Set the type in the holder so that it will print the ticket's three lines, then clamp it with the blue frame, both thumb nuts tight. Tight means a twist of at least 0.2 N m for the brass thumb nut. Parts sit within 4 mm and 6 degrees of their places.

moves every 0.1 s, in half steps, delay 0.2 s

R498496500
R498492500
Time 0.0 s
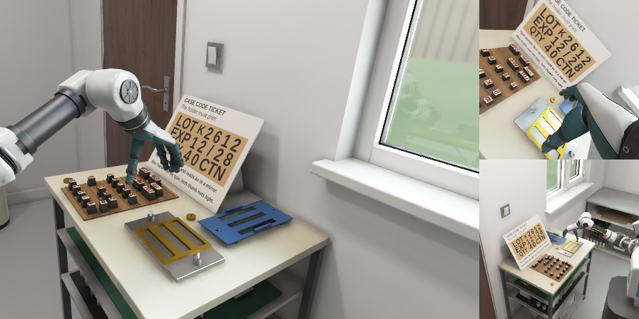C520 R456574425500600500553500585096t515488623i521606624m504606625r487607622l472604602e398556346

R496482499e498488500
R496468499e496476501
R496454499500500498500e493464505
R496446499e494458509
R496438499e496454512
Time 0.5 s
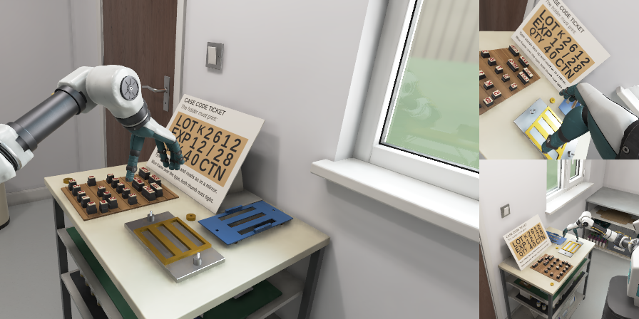C520 R456571425500600500553500585096t515488623i521606624m504606625r487607622l472604602e397554347

R498436500e496454512
R498442500e496454510
R498448500e495456507
R496454499e495458505
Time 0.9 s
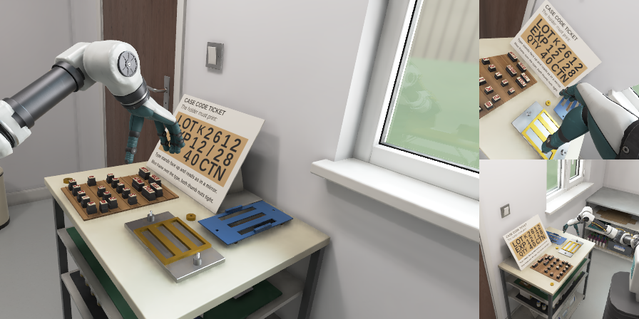C520 R456560425500600500553500585096t515488623i521606624m504606625r487607622l472604602e396546349

R498454500e495458505
R498452500e495456505
R498450502e495454505
R496450501e495452503
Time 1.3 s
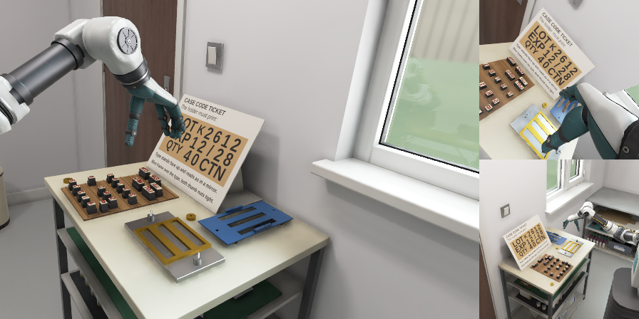C520 R456551425500600500553500585096t515488623i521606624m504606625r487607622l472604602e395538351

R496450499e495450503
R496450499e498450502
R498452500e498452502
R498452500e498452502
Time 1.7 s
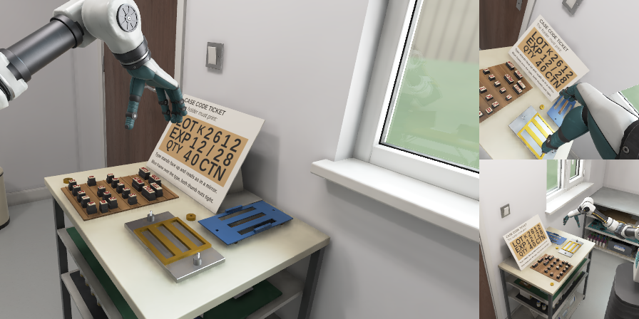C520 R456542425500600500553500585096t515488623i521606624m504606625r487607622l472604602e395529352

R498450500500500500500e500450502
R496456499e498454500
R496464501e496458497
R496478499e498470498
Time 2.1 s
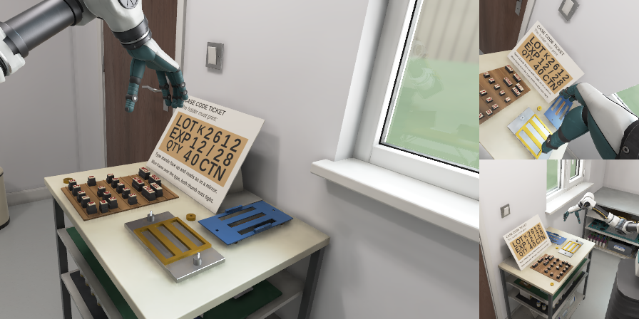C520 R456533425500600500553500585096t515488623i521606624m504606625r487607622l472604602e394520352

R498488500
hold
hold
hold
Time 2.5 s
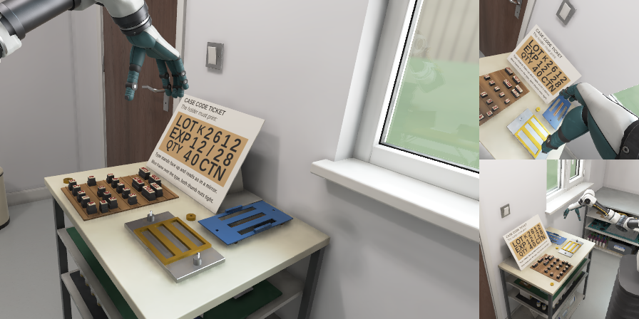C520 R456529425500600500553500585096t515488623i521606624m504606625r487607622l472604602e393514352

hold
hold
B503501500
B510503499
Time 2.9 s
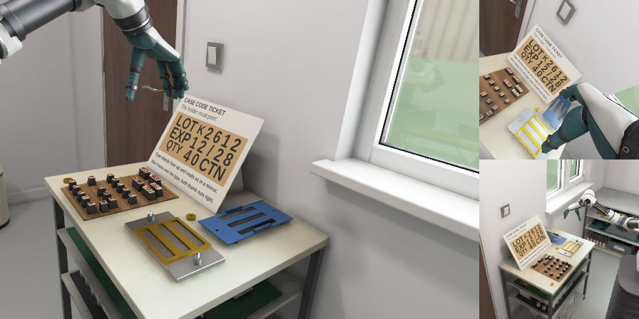C520 R456529425500600500553500585096t515488623i521606624m504606625r487607622l472604602e393514352

B518506498
B527509497
B534511497
B540512497
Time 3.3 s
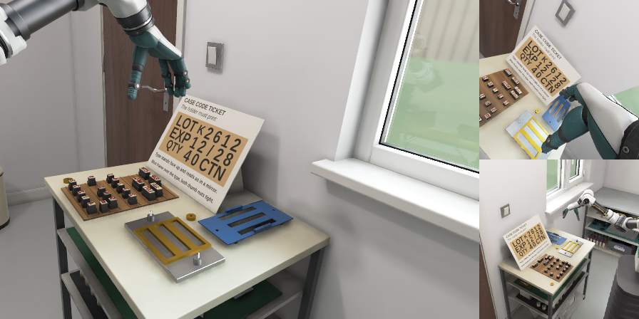C520 R457528428500600500553499585096t515488623i521606624m504606625r487607622l472604602e394514356

B544514496
B546515495
B547515495
B546514496
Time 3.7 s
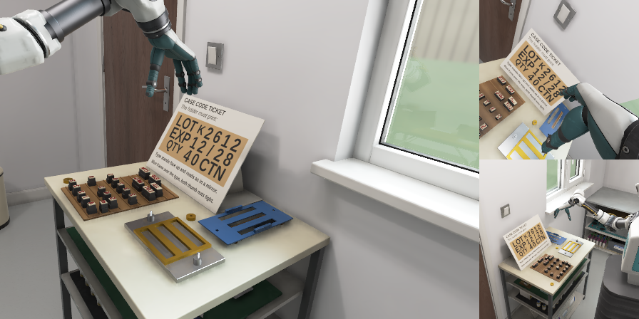C520 R463529444500600500554500584096t515488623i521606624m504606625r487607622l472604602e398515371

B544514496
B539513497
B534511497
B527508497
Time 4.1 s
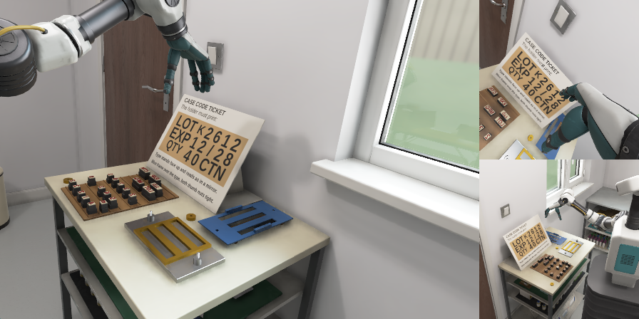C520 R468529461500600500555500584096t515488623i521606624m504606625r487607622l472604602e403514388

B519506498
B510503499
hold
hold
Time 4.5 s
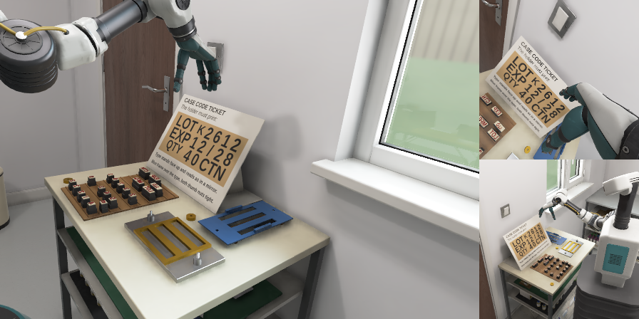C520 R472529471500600500555500583096t515488623i521606624m504606625r487607622l472604602e406514398

hold
hold
hold
hold
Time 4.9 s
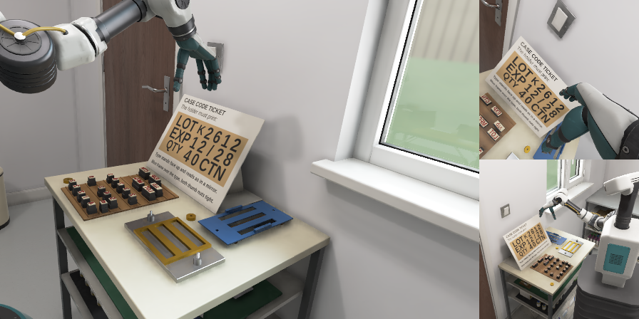C520 R472528470500600500556500583096t515488623i521606624m504606625r487607622l472604602e407514399

hold
hold
hold
R486510498
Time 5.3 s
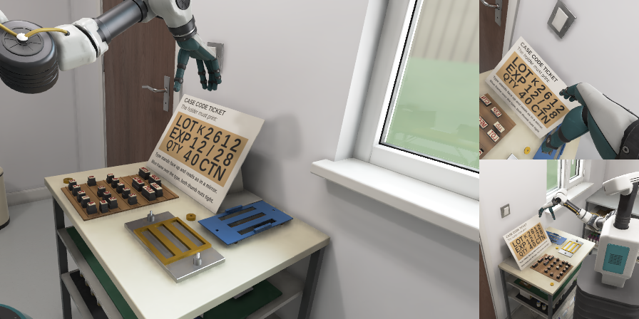C520 R472529471500600500556500583096t515488623i521606624m504606625r487607622l472604602e406514400

R474528496500504500500
R457554493500508500500
R443574489500512500500
R432590485500514500500
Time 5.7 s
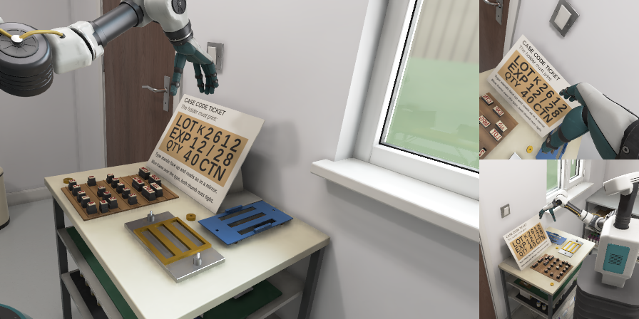C520 R469532470500600500557500582096t515488623i521606624m504606625r487607622l472604602e405515398

R428596484500516500500
R427596486500518500500
R427598488500518500500
R431596487500518500500
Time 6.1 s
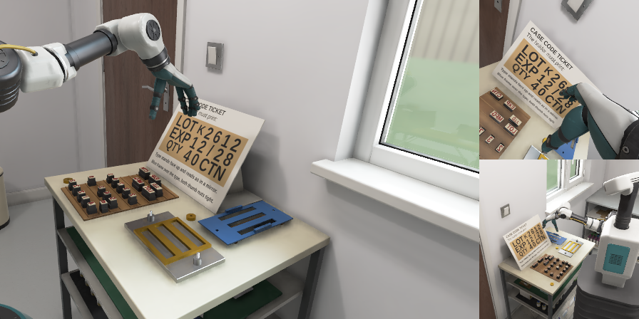C520 R457550467500600500565500576096t515488623i521606624m504606625r487607622l472604602e398521386

R433592487500516500500
R443580489500512500500
R453564492500508500500
R466546494
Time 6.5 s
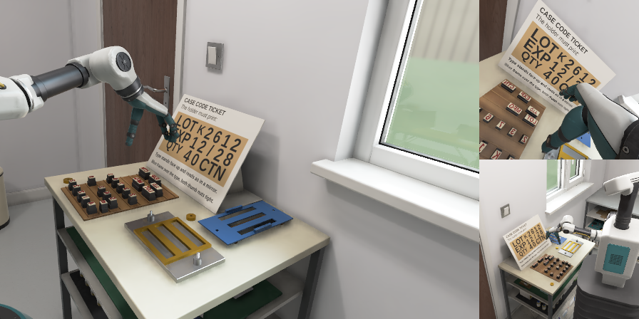C520 R444568464500600500573500568096t515488623i521606624m504606625r487607622l472604602e384533381

R476530496500504500500
hold
hold
hold
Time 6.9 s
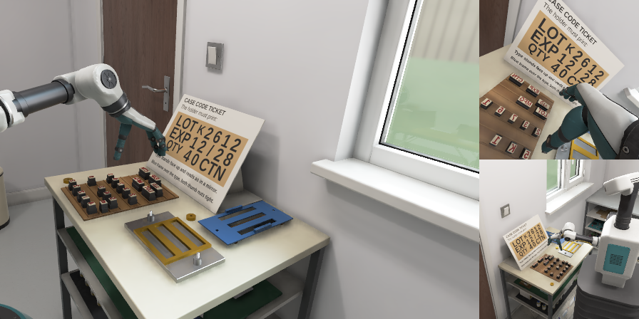C520 R438577463500600501575499566096t515488623i521606624m504606625r487607622l472604602e375539381

R498498502
hold
Rm500499500
Ri498500500m500485500r500492501l500499501
Ri496500500m500453485r500462496l502480507
Ri495500500m501445465r502437471l505448498
Rm502457453r502446450l507437471
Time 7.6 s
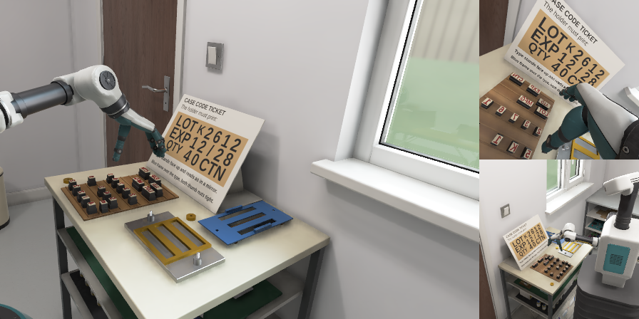C520 R438577463500600501576499566096t515488623i521606624m504603625r487605622l472604602e374540381

Ri498500500m502482464r502472451l505458452
Rr501495472
Rm501499494l500500482
Rr500501497
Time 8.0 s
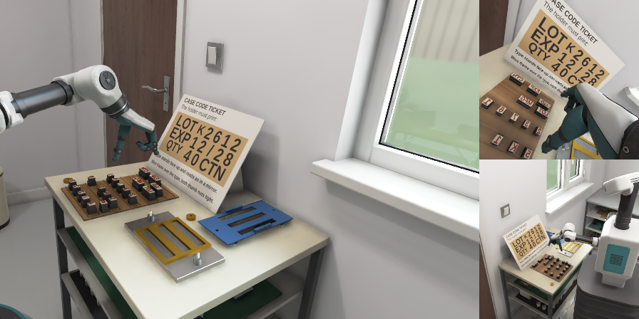C520 R438577463500600501576499566072t515488623i516604624m506545580r489540577l479538579e374540381

R498506500t500511501i500489501r500500498l501500498
R497520493r500500499
R494544485t500514501i500486501
R494568477t500512500i500487500
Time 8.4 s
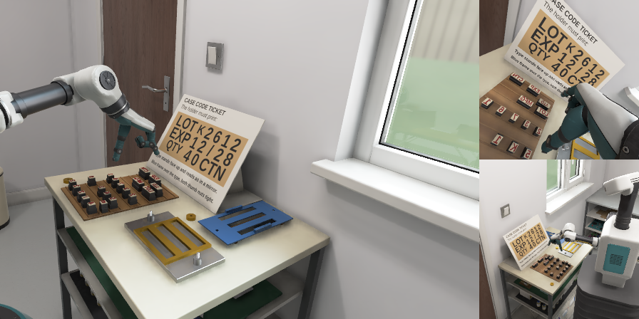C520 R438578463500600501575499566069t515490624i516603625m506544575r490540567l478539561e374540381

R494582473498500502500t500513500i500487500
R494578475t500513500i500488500
R495560483t500512500i500488500
R495542491t500510500i499495500
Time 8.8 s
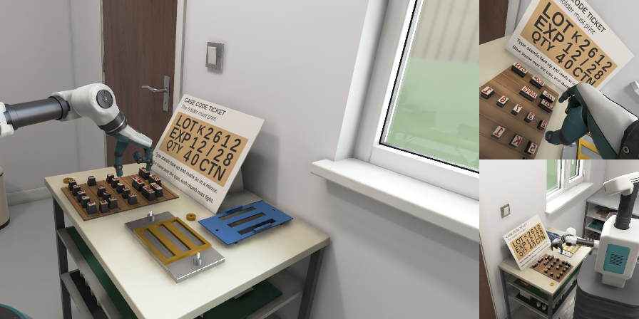C520 R437590459500600500575500566042t515507624i516584625m507544575r490540566l479539560e369541380

R496522497t500508500i500495500
R498508500t500502500i500497500
Rt500502500
Rt501507499i501492499m500500499r500500499l500500499
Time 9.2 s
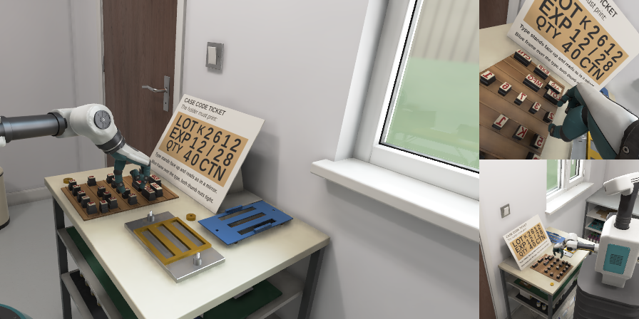C520 R436599456499600500575501566025t515520624i515575625m507544575r490540566l479539560e366543380

Rt500501500i500499500m499500500r501500500
Rt500508498i500491498m500500499r500500499l500500499
Rt499497500i499503500m500500501r500500501l500500501
R499496504
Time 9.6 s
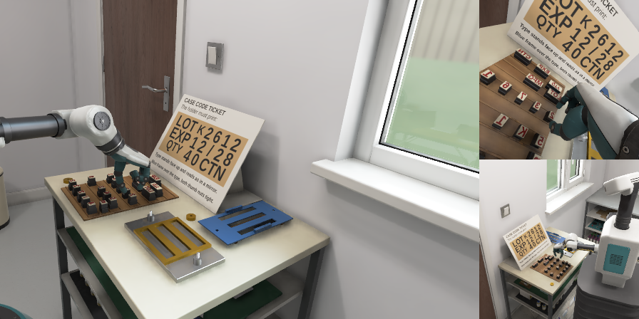C520 R436600456500600500575501566017t516525624i516568625m506544574r490540566l479539559e366543380

R499494504m500500501
Ri500502501
R498496502l500500499
hold
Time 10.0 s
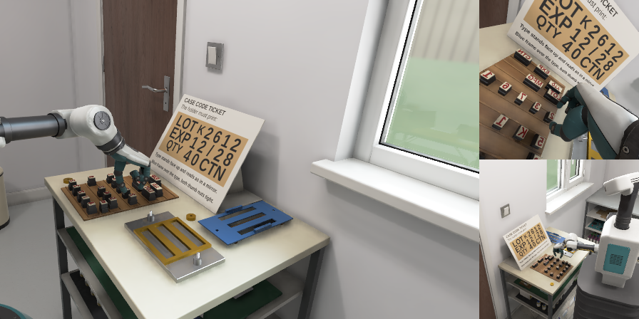C520 R436599457500600500575501566020t515523624i515571625m506544575r490540567l479539560e366543381

hold
R498516502t501506501i500493500
R498532502t500511501i500488500
R498532500t500512500
R500516500500500498500t500505499i500494499m500500499r500500499
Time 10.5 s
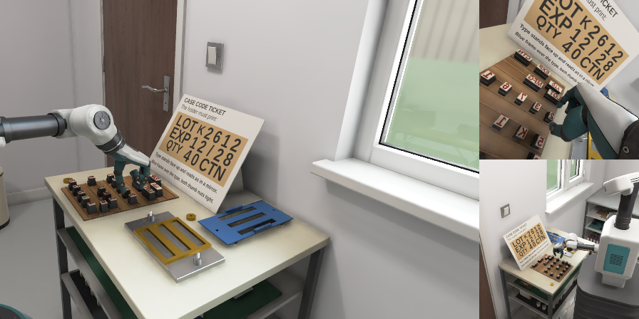C520 R436600457500600500575501566020t515523624i515570626m506544575r490540567l478539559e365544381

R500504502t500504499i500497499
Rt501505498i501493498
Rt501511497i502489497m500500497r500500497l501501498
Rt502515495i503485495
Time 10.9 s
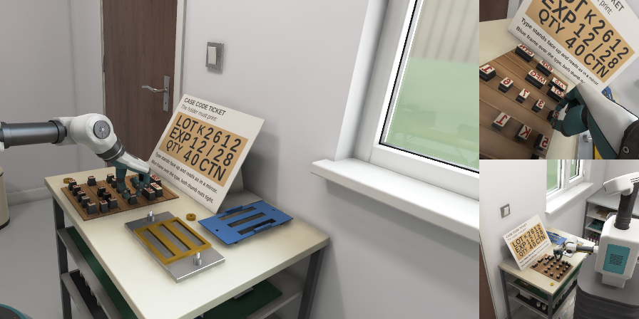C520 R436604457500600500575500566006t515531624i515561625m506544574r490540566l478539559e364545383

Rm500500497r500500497l501501497
Ri502486495m500500497r500500497
Rt501514496m500500497r500500497l500500498
Rm500500497r500500497l500500498
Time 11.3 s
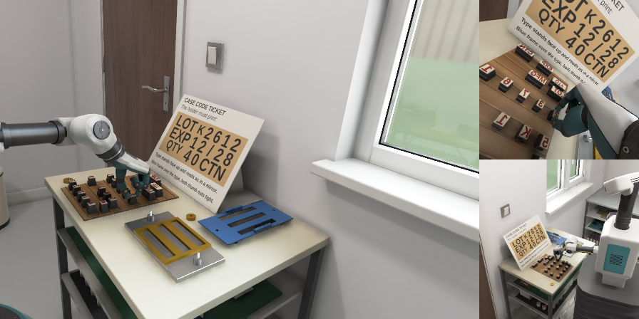C520 R436605457500600500575500566004t515533624i517560625m506544571r490540563l479540557e364545383

R498498500
R498500500t502514496m500500497r500501497l500501498
hold
hold
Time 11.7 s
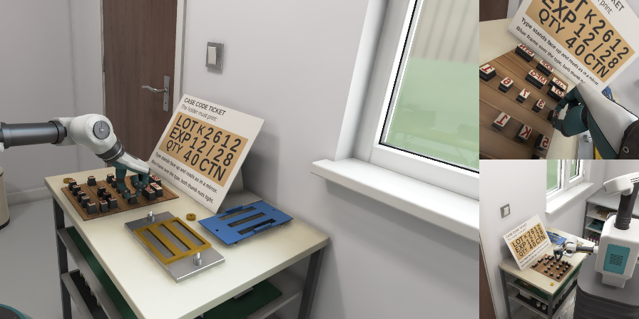C520 R436605457500600500575500566004t515533624i516560625m507544568r490540560l479540554e364545383

R498484500m500500497r500501498l500501498
R500466498
R518444487
R539438472m500501499r499501499l500500499
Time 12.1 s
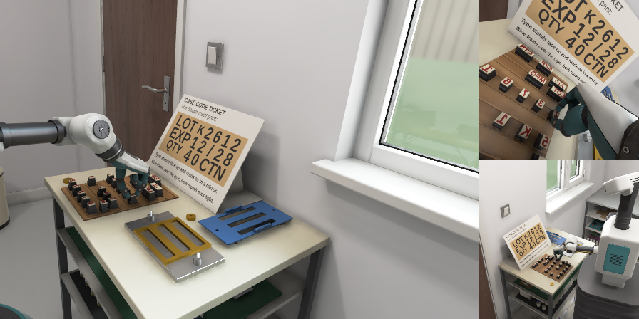C520 R436603456500600500576500566004t515533624i516560625m507544564r490541557l478542552e364545382

R567452452
R583476439
R594492432
R596492433500498500500
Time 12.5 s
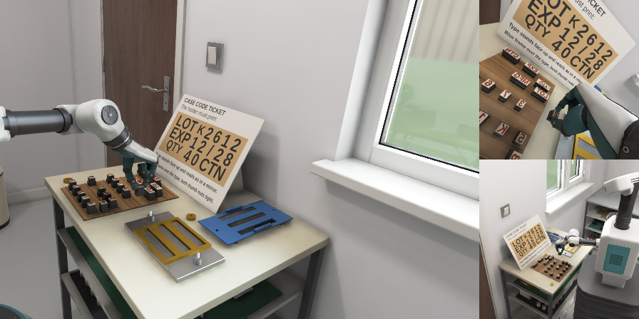C520 R445594450500600500575500566005t515533624i516560625m507545563r490542556l478542551e373537374

R592492434
R585494439
R567510452
R544526469
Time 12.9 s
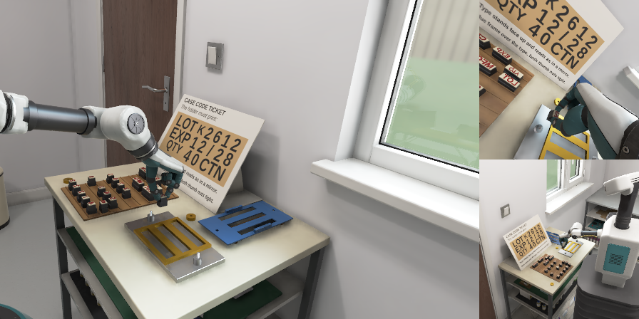C520 R463594437500600500575500566005t515533624i516560625m507545563r490542556l478542551e385526369

R518532487
R502526498
R495512503
hold
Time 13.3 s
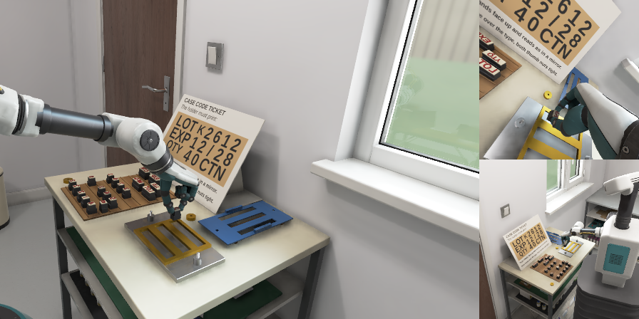C520 R471599431500600500575500566005t515533624i516560625m507545563r490542556l478542551e389525373

hold
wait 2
R498498502
R497500506
R496500510
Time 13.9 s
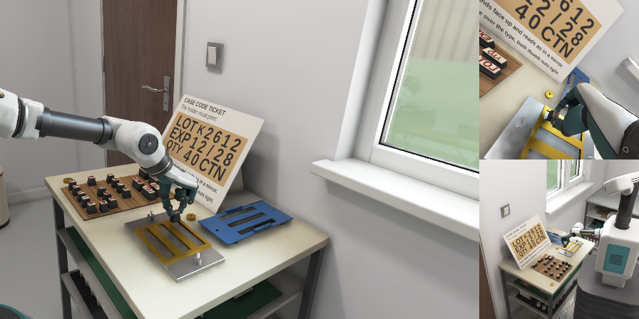C520 R471600431500600500575500566005t515533624i516560625m507545563r490542556l478542551e388527375

R496502510
R497506506
R498508502
R498508500
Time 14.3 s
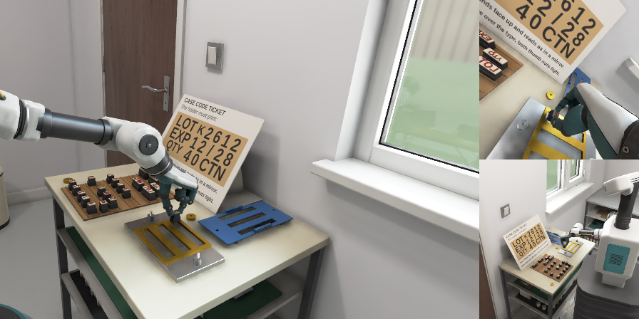C520 R471601432500600500575500566005t515533624i516560625m507545563r490542556l478542551e387528376

R496508501
R495510503
R502494500
hold
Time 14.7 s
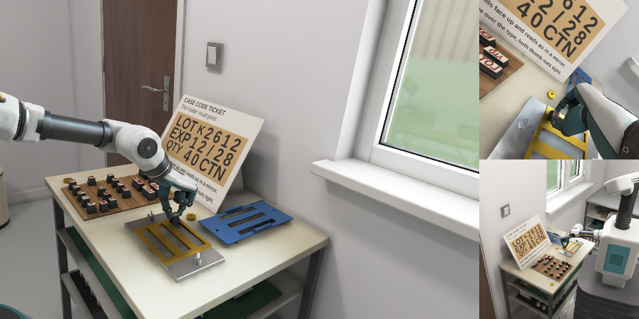C520 R470603432500600500575500566005t515533624i516559625m507545563r490542556l478542551e387529377

hold
hold
hold
hold
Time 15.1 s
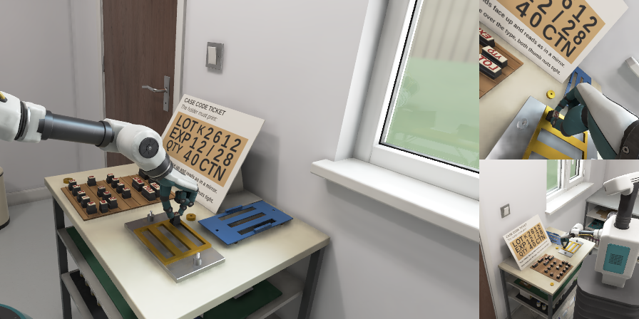C520 R471602432500600500575500566005t515532624i516559625m507545563r490542556l478542551e387528377

R498500502
R496502501
R496504501
R495504503
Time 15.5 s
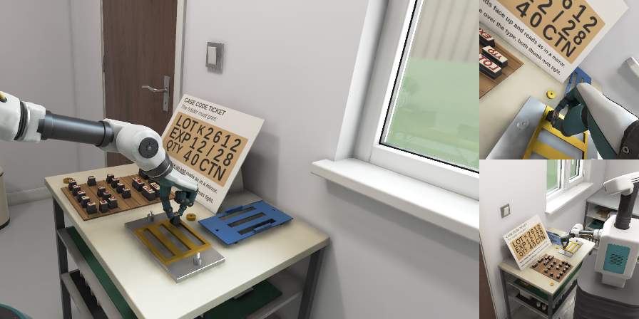C520 R471602432500600500575500566005t515532624i516559625m507545563r490542556l478542551e387528377

R495504503
hold
hold
Rt501508498i501492498
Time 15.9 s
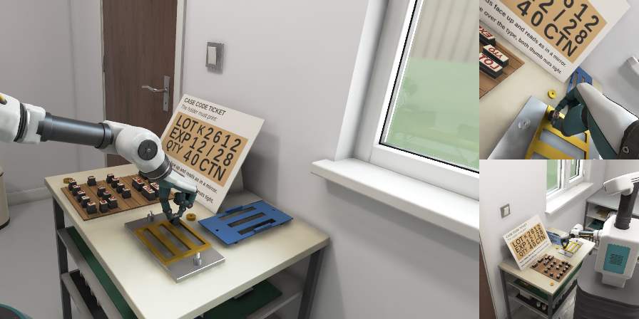C520 R471603432500600500575500566005t515532624i516559625m507545563r490542556l478542551e387529378

R498498502t500501500i500499500
R498496502t500498500i500502500
R496492501t500496500i500504500
R495478503t500491500i499510500m500500502r500499502l500499501
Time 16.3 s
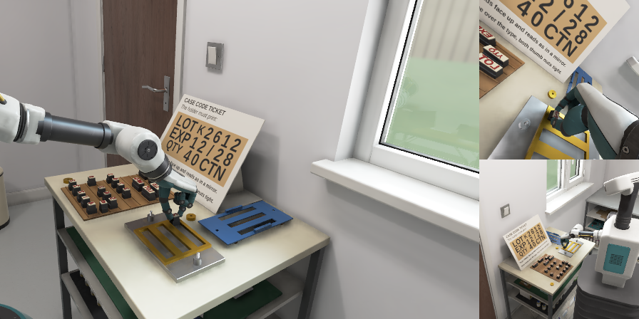C520 R471603432500600500575500566006t515531625i516560626m507545563r490542556l478542551e387529378

R489464506t500490500i499511500m500498504r500499504l500498504
R460462520t500494500i499507500m500498508l501497504
R427470539i500503500m500500506r500499507l501499505
R400482552m499500506r500499505
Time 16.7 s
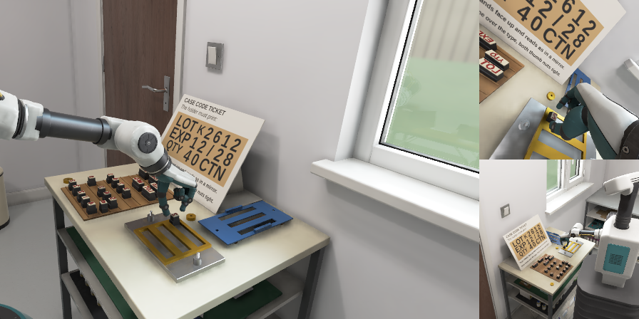C520 R470599433500600500575500566020t515522625i515570626m507544566r490541559l478540553e387528375

R391492557502500500500m500499503r500499505l501500503
R387500558m500500503r500500502
R389502559m500500502r500500502l500500502
R391502561
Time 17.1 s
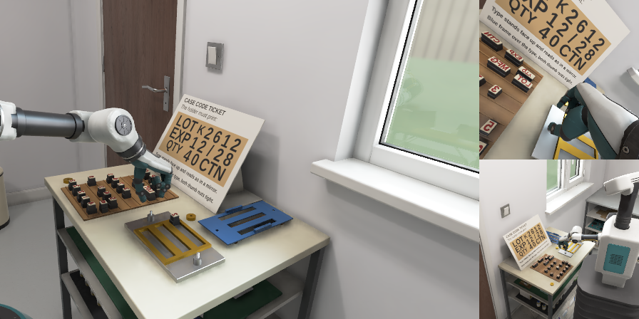C520 R451596443500600500575499566021t515522624i515572626m506543573r490540565l479539558e380530369

R391502561l500500501
R393500559
R397500556
R411502548
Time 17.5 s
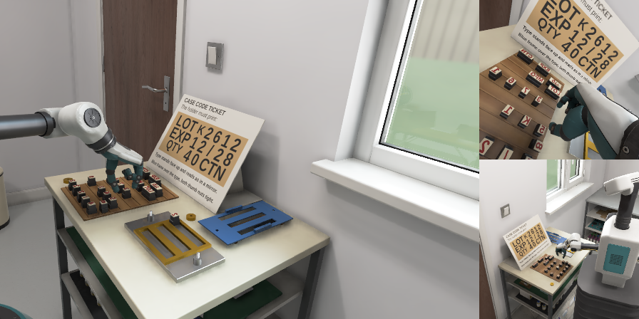C520 R430597454500600501575499566021t515522624i515572626m506543574r490540566l478539559e365540373

R429504539
R453510527
R473512516
R489510506
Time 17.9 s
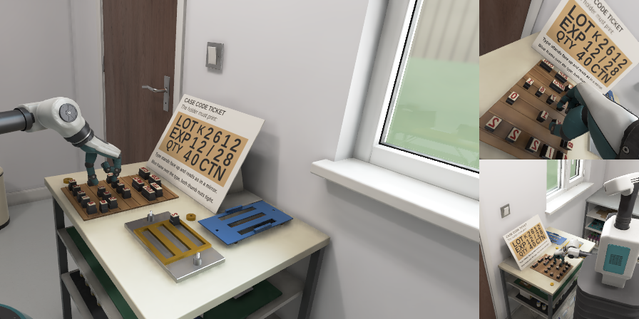C520 R414598462500600501575499566021t515522625i515572626m506543574r490540566l478539559e347549383

hold
hold
hold
R500516502t500506500i500493500
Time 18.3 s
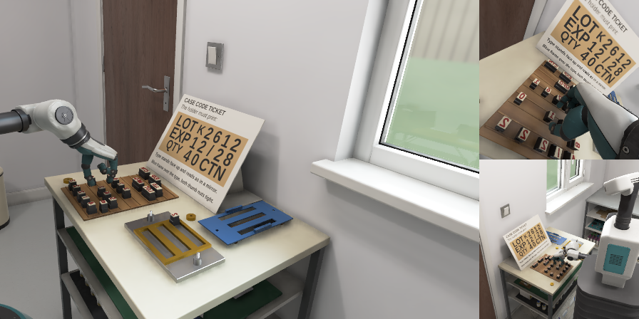C520 R412600463500600501575499566021t515522625i515572626m506543574r490540566l478539559e343550386

R499532504498502500500t500513500i500487500
R497530504t500505500i500494500
R499516504t501507498i501493498m500500499r500500499l501500499
Rt500504500i500497500m500501500r500500499l501500500
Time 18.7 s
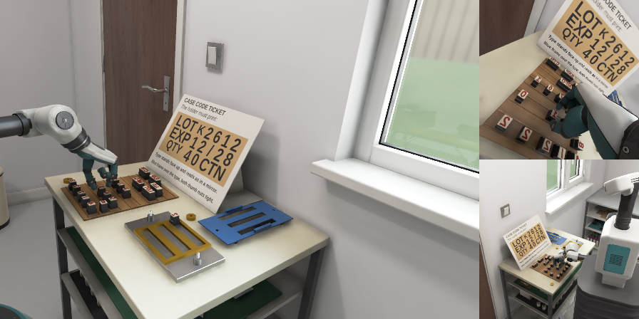C520 R412604464500600500575500566009t515529625i515564626m506543574r490540566l478539559e342551387

Rt501505499i501494499
Rt501509498i502490497m500500497r500501498l500500498
Rt501513496i502485495r500500497
Ri502486495l501500497
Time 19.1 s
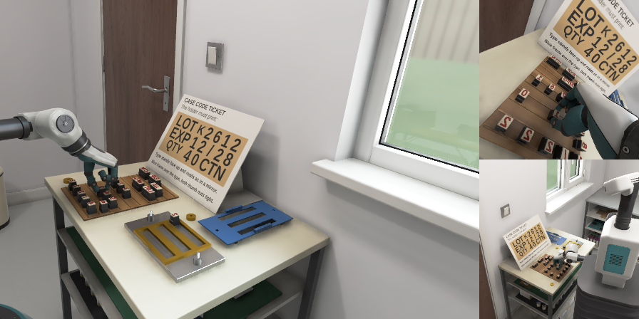C520 R412605464500600500575500566005t515532624i516561626m506544574r490540566l479539559e341551388

Rt501514496m500500497r500500497l501501497
Rm500500497r500500497
R498488502m500500497l500500498
R498472502m500500497r500500497l500500498
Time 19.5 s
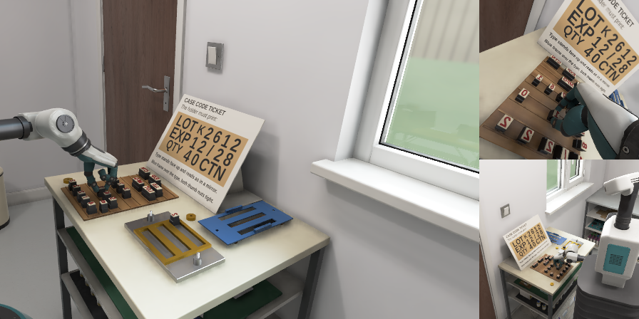C520 R412605464500600500575500566004t515532624i516559625m506544570r490540562l479540555e341551388

R511454494
R536442480m500500497r500501497l500501498
R565448462
R590468448m500500497r500501498
